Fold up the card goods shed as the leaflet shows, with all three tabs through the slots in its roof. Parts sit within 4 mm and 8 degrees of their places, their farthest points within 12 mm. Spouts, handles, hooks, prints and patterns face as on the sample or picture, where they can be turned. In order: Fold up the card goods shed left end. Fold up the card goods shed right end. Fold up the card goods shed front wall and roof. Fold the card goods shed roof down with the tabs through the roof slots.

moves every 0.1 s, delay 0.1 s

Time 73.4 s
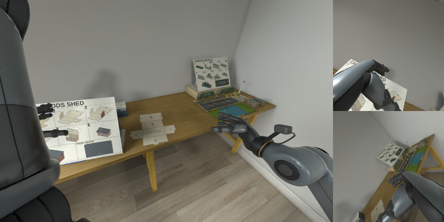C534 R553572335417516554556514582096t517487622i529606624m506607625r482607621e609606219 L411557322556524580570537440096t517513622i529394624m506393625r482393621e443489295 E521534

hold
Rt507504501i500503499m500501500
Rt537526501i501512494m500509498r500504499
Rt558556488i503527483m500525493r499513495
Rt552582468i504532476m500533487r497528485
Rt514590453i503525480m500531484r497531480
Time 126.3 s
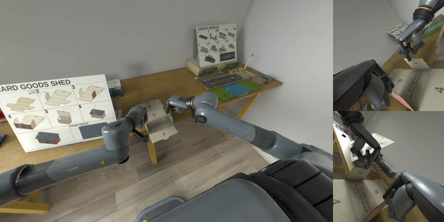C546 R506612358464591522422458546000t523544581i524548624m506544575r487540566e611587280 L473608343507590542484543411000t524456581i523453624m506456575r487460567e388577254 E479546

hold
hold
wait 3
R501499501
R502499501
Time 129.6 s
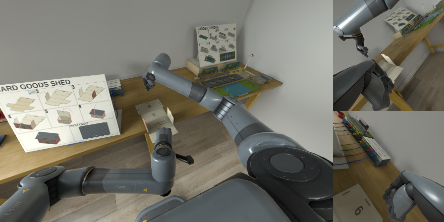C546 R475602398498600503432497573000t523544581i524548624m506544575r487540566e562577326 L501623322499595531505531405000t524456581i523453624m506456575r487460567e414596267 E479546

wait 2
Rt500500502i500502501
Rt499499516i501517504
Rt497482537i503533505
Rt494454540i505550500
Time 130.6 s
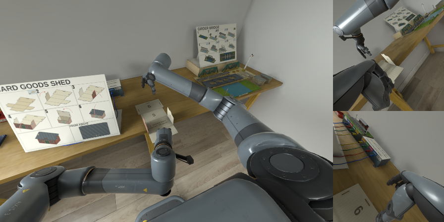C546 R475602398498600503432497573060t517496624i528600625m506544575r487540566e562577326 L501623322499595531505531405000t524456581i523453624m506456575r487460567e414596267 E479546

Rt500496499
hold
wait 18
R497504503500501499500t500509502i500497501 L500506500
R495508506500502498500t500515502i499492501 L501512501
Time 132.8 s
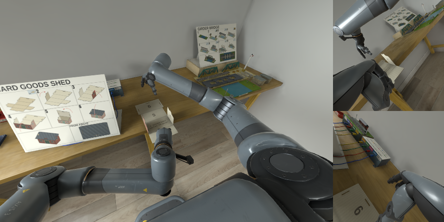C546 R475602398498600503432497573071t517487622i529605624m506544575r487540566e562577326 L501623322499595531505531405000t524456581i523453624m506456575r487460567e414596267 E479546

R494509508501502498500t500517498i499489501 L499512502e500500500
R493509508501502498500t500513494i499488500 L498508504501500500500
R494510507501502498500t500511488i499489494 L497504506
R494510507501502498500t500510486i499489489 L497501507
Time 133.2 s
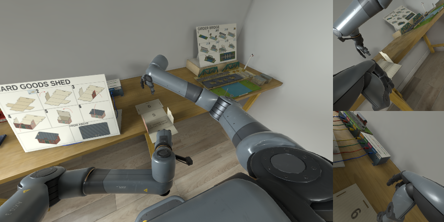C546 R473606401501600503434498575047t517505621i528593625m506544575r487540566e557577326 L501628323498595531505531405000t524456581i523453624m506456575r487460567e414596267 E479546

R495510507501502497500t500504493i499488485 L496500509
R495511506501502497500t500504495i500496493 L495500510
R496511506501502498500i500496494 L494500511
R496511505501502498500t500503499i500499501 L494500512
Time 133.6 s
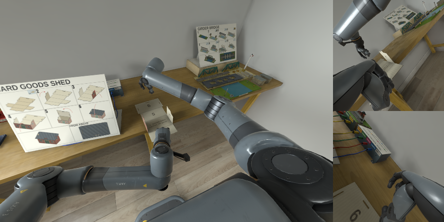C546 R471611404505600504436500577031t517514610i527579611m506544575r487540566e552577327 L499628326498595531505531405000t524456581i523453624m506456575r487460567e413595267 E479546

R496511505501502497500t500507499i499494499m500500498r500500498 L494500513
R496512504501502497500t500502499i500500499m500501500r500499500 L495500512e497494503
R496513504502502497500t500505499i500496498m500500498r500500499 L495500511
R497513503501503498500t500496500i500502498m500500501r500500501 L496500509
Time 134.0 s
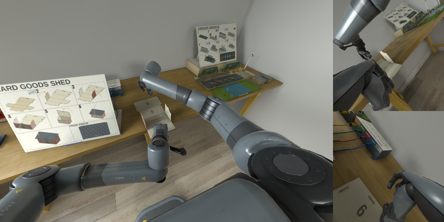C546 R469616407509599505438502579024t517519608i527575611m506544574r487540565e548577327 L496628332498595531505531405000t524456581i523453624m506456575r487460567e411593268 E479546

R498513502501503498500 L498499506
R499513502501502497500t500496500r500500501 L498500503
R499514501501502497500 L499500501
R498513500501502497500
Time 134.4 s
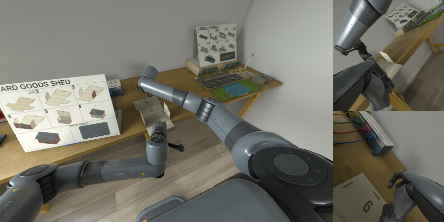C546 R469622408514599506441503581028t517516608i527577609m506544575r487540566e544578326 L495628335498595531505531405000t524456581i523453624m506456575r487460567e411592268 E479546

R499513500
R500511500
R501507500
R500503500
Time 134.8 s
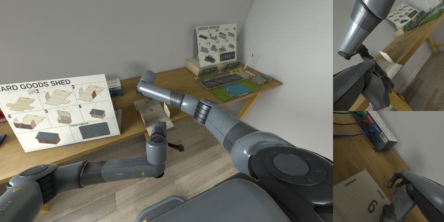C546 R468627408516598507443504582028t517516608i527577609m506544575r487540567e542580325 L495628335498595531505531405000t524456581i523453624m506456575r487460567e411592268 E479546

hold
hold
R501502499
R502506498
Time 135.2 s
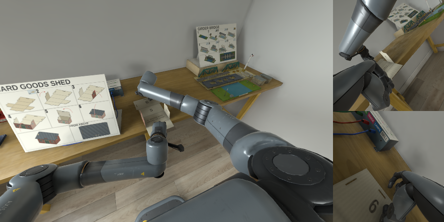C546 R468628408516598507443504582028t517516608i527577609m506544575r487540567e542580325 L495628335498595531505531405000t524456581i523453624m506456575r487460567e411592268 E479546

R502507499
R500506500
hold
R500503499500500500500
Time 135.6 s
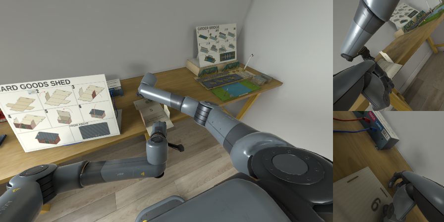C546 R469630408516598507443503582028t517516608i527576608m506544575r487540567e542581325 L495628335498595531505531405000t524456581i523453624m506456575r487460567e411592268 E479546

Ri500501501
hold
Ri500501502
R501502497 L499500501
R502501494 L499500502499499500500
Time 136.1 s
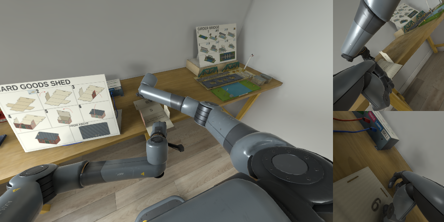C546 R469630408516598508443503582028t517516608i527576608m506544575r487540567e542581325 L495628335498595531505531405000t524456581i523453624m506456575r487460567e411592268 E479546

R503502494 L499500502498499500500
R503502496 L499499502498500500500
L499497503
L499496503
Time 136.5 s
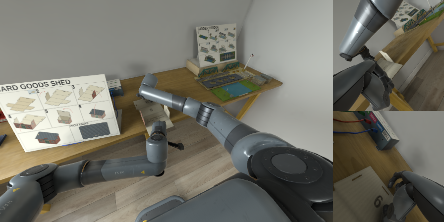C546 R469630406516598508443503582028t517516608i527578609m506544575r487540567e545582325 L494628335498596529506529405000t524456581i523453624m506456575r487460567e411592268 E479546

L499495502502500500500
L499493501504500500500
L499491501506500500500
Ri500499500 L498489502508500501500
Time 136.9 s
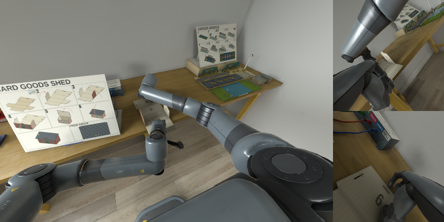C546 R469630406516598507443503582029t517516608i527578609m506544575r487540567e545582325 L494625336498595532506532405000t524456581i523454623m506456575r487460567e410592268 E479546

L498488503510500501500i500499500
L497488504511500500500i500498501e496496500
Ri500498500 L496488506511499500500e496495501
L496488507510499501500i500495502
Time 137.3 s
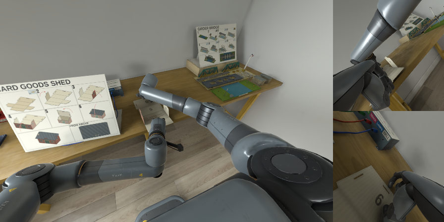C546 R469630406516598507443503582029t517516608i527578609m506544575r487540567e545582325 L493620338498589545505545411000t524456581i523457622m506456575r487460567e409591268 E479546

L495489509508500501500
Ri500497500 L494491512506499500500i500496502
Ri500496500 L493497515506497500500i500497501
L492503516508494501500
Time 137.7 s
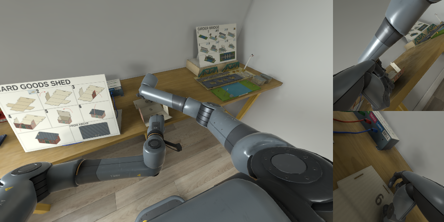C546 R469630406516598507443503582029t517516608i527579609m506544575r487540567e545582325 L492615341497583555505556417000t524456581i523454624m506456575r487460567e408589269 E479546

Ri500496499 L493509514512492502500i500498501
L496512510515491502500i500498501e515509503
L499513506516491502500
Ri500498500 L500513503516492503500i500501500
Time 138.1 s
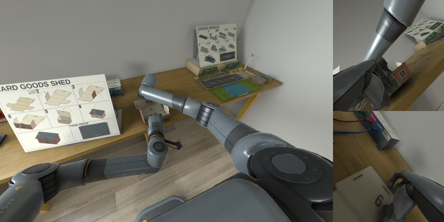C546 R470630406516598507443503582028t517516608i527576609m506544575r487540567e545582325 L489617347488573568512569428000t524456581i524452624m506456575r487460567e412592269 E479546

L500513501513493503500
R500502499 L500511501510495503500
L500506501505497502500
hold
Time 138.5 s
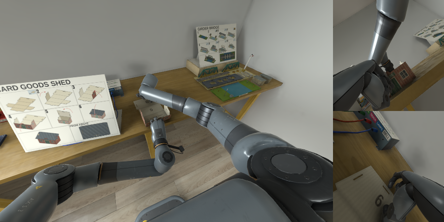C546 R469630406516598507443503582028t517516608i527577609m506544575r487540567e545582325 L489622348478557579516582445000t524456581i523454623m506456575r487460567e420597269 E479546

Li500498501
hold
Ri500498500
R501502497
R502502496 Lm500501501
R502501496499500499500
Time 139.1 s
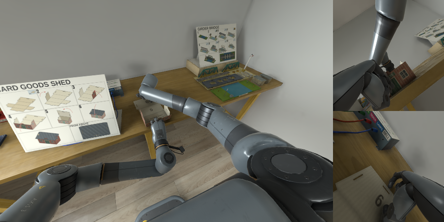C546 R470630406516598507443503582028t517516608i527577609m506544575r487540567e545582324 L489622348477556580516583447000t524456581i523454623m506456575r487460567e420598269 E479546

R501500497498500498500
R501499498497500498500
R500498499497500498500i500496499 Lm500500499
R500496499497500498500i500495499
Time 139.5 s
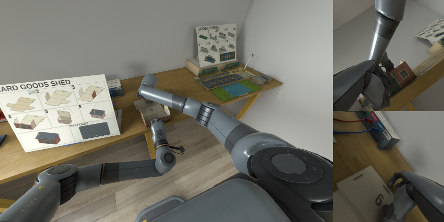C546 R470630405517598505443505582029t517516608i527579610m506544575r487540567e545582325 L489622348477556580516583446000t524456581i523455623m506457576r487460567e421598269 E479546

R500493499497500498500
R500491498
R500490497 Li500496501m500499500
R502488496i500494498
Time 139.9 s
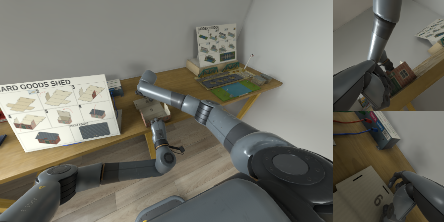C546 R470627404520598502444510582029t517516608i527578610m506544575r487540567e543580325 L489622348477556580516583446000t524456581i523455623m506457575r487460567e421598269 E479546

R503485496 Li501494502
R503483494499500501500 Li501492503
R504482491498500503500 Li501491503m500500499
R507482488499500506500e522500501 Li501491503
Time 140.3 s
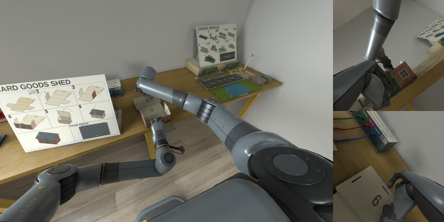C546 R471621403519598502444509582028t517516608i527577609m506544575r487540567e546579326 L489622348477556580516583446000t524456581i523455623m506456575r487460567e420598269 E479546

R509482485500499507500 Li501491503m500501500
R511484482501499508500 L499501502i501491503
R511485480501499508500 Li500499500
R512489477500499508500i500498500 Li500502499
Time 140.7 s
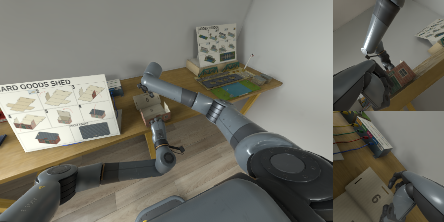C546 R474613397508600502443503582027t517516608i527575608m506544575r487540567e557580325 L489622348477556580516583446000t524456581i524449624m506456575r487460567e420598269 E479546

R512492477500500508500i500499501 Li500504499
R508497485500500505500i500500501 Li500504499
R503500495i500501501 Li500504499
Ri500501501 Li500503499
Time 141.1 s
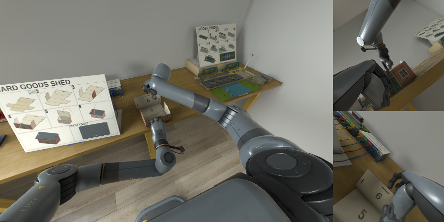C546 R478609389498600504443495582027t517516608i526574608m506544575r487540567e567584321 L488622348477556579516583446000t524456581i523454623m506456575r487460567e420598270 E479546

Ri500502501 Li500501500
Li500498501
Ri500502501
Li500498501
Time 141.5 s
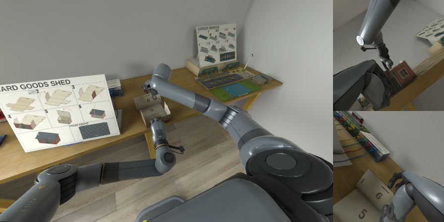C546 R478609389497600504443496582028t517516608i527576609m506544575r487540567e568584321 L488622348477556579516583446000t524456581i523455623m506456575r487460567e420597269 E479546

R497502504500500498500i500501501 L501500498499500499500i500498501m500499500
R494503511499500496500 L502499495496500498500
R491505516499500494500 L503497492493501498500
R489508519499500493500 L504496490490502498500e494497499
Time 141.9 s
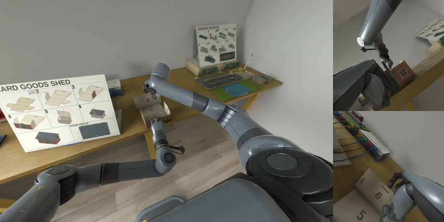C546 R477609391500600503443498582028t517516608i527577609m506544575r487540567e565583322 L489622347477558578517581444000t524456581i524452624m506456575r487460567e420598269 E479546

R489511519499500493500 L505495489488503497500e492496499
R490512518499500493500i500500499 L505493489487504497500m500501500
R488508515500500497500 L504492491488504497500
R482498513502500505500i500500499 L503493493490503498500
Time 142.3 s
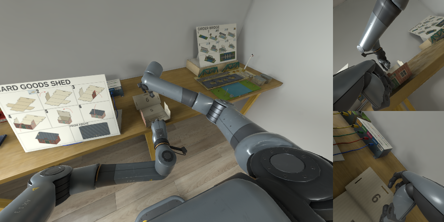C546 R473614399511599500443506582028t517516608i527577610m506544575r487540567e554579326 L491621342483572568517570430000t524456581i524452624m506456575r487460567e417597268 E479546

R478492511504500510500 L502495495492503498500
R477490510504500511500 L502496496492503498500
R480490513505500510500 L502496497493502499500
R484489518508499509500 L501496497493502499500
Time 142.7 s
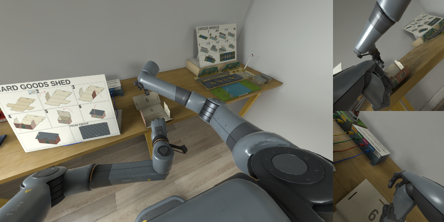C546 R464612404500600504443497582028t517516608i527577609m506544575r487540567e547579326 L492619339489581558516559421000t524456581i524452624m506457575r487460567e415596267 E479546

R489488522509499508500 L501496498493502499500
R490488522510500507500 L501497499493502499500e497496503
R493491517508501505500 L501498499495502499500
R496496508504500503500
